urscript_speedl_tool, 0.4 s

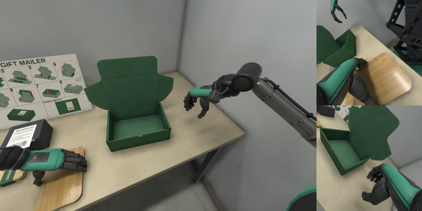R 148 352 349, 1 100 -1, -63 1 77, 41, tips 15 19 124, 21 75 125, 4 74 125, -13 76 122, -27 78 109. L -335 494 158, 2 100 -6, -94 0 -35, 96, tips 16 24 117, 21 -116 119, 4 -116 120, -13 -116 117, -28 -106 101. Base. Head -10 38. Camera 504, 1 68 74, 100 -1 0

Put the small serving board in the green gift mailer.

speedl(in_tool([0.000, 0.000, 0.000, 0.00, 0.00, 0.00]), a=5) # right
rq_move(146) # right
set_thumb([0.000, 0.000, 0.000]) # right
set_index([0.000, 0.000, 0.000]) # right
set_middle([0.000, 0.000, 0.000]) # right
set_ring([0.000, 0.000, 0.000]) # right
set_little([0.000, 0.000, 0.000]) # right
speedl(in_tool([0.007, 0.002, -0.120, -0.01, 0.00, 0.00]), a=5) # left
rq_move(0) # left
set_thumb([-0.006, 0.002, -0.002]) # left
set_index([0.001, -0.003, -0.002]) # left
set_middle([0.000, 0.000, 0.000]) # left
set_ring([0.000, 0.003, -0.001]) # left
set_little([0.000, 0.000, 0.000]) # left
set_base([0.000, 0.000, 0.000])
set_head([0.00, 0.00])
